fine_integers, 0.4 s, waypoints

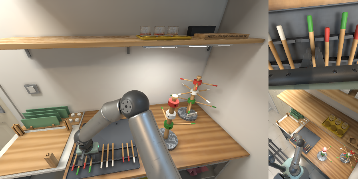R 427 338 23, 9 0 -100, 0 100 0, 9. Base. Head -9 30. Camera 22 136 724, 85 -13 -51, -15 -99 0
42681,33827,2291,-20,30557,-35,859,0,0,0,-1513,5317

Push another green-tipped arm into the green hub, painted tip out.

42156,30424,5940,-25,30555,-36,0,0,-4,-2,-1506,5322
